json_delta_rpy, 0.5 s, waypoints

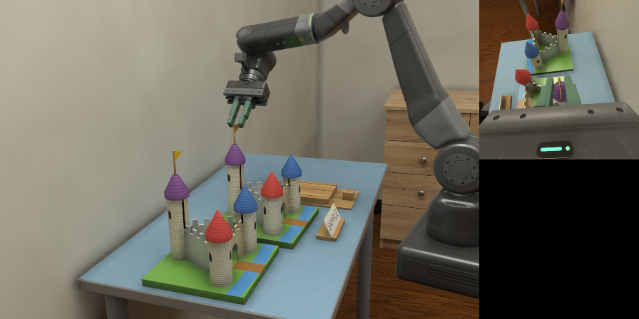R 589 142 268, -12 75 -65, 99 16 0, 18. Base. Camera -134 1216 566, 53 -79 -30, -84 -55 -3

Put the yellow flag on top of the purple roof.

{"arm": {"position": {"x": -61.1, "y": -58.4, "z": 67.6}, "grip": 0.82}, "base": {"forward": 0.0, "left": -0.2, "turn_left": 0.0}}
